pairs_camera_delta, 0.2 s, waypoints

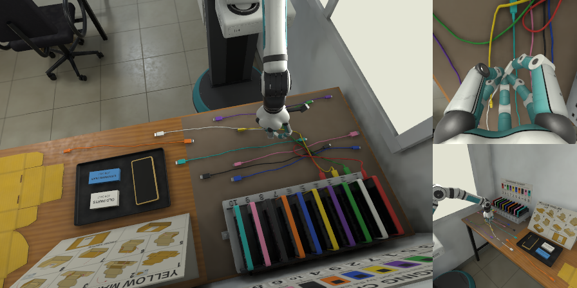R 201 -44 806, 18 47 86, -76 62 -18, 3, tips 0 -15 146, 33 -11 146, 8 6 147, -3 3 149, -8 -5 148. Base. Camera 1599, -2 -39 -92

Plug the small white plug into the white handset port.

position x=+0 y=-1 z=-2 rotation rx=-0.6 ry=+0.9 rz=-0.5 grip=-3 thumb thumb_x=+0 thumb_y=+4 thumb_z=-2 index index_x=-5 index_y=+2 index_z=-2 middle middle_x=-9 middle_y=-7 middle_z=-6 ring ring_x=+7 ring_y=-10 ring_z=-6 little little_x=+10 little_y=+6 little_z=-6 | base forward=+0 left=+0 turn_left=+0.0
